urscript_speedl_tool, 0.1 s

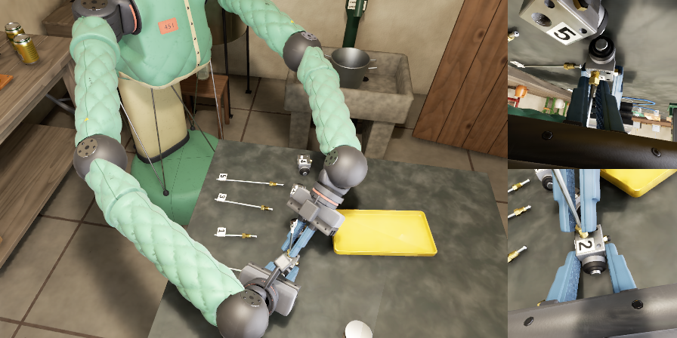R 67 760 424, 41 54 73, 87 0 -49, 32. L 80 729 455, -53 67 -52, 70 0 -71, 11. Camera 786, 0 73 69, 100 0 0

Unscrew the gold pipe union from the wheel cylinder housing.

speedl(in_tool([0.000, -0.006, -0.006, 0.00, 0.00, 0.00]), a=5) # right
rq_move(253) # right
speedl(in_tool([-0.004, -0.002, 0.005, -0.61, -0.05, -0.48]), a=5) # left
rq_move(255) # left
